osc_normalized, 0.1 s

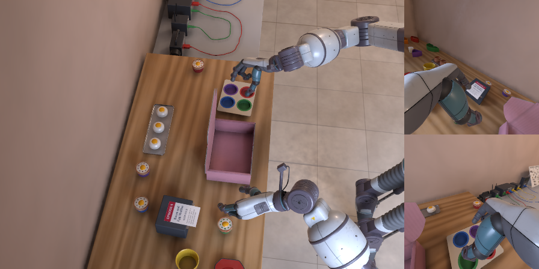R 696 -276 111, 39 34 -85, 68 -74 2, 48, tips 22 11 153, 22 105 155, 9 54 93. L 688 286 205, 52 -50 -70, -70 -72 0, 48, tips 22 -11 153, 22 -104 155, 8 -55 93. Base. Camera 696 956 1582, 7 -55 -83, -99 -12 -1

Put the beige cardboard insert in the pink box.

[0.012, -0.005, -0.041, 0.006, 0.012, -0.017, 0.18, 0.000, 0.000, 0.000, 0.000, 0.000, 0.000, 0.000, 0.000, 0.000, 0.005, -0.007, -0.039, 0.004, 0.018, -0.014, 0.20, 0.000, 0.000, 0.000, 0.000, 0.000, 0.000, 0.000, 0.000, 0.000, 0.000, 0.000, 0.000]
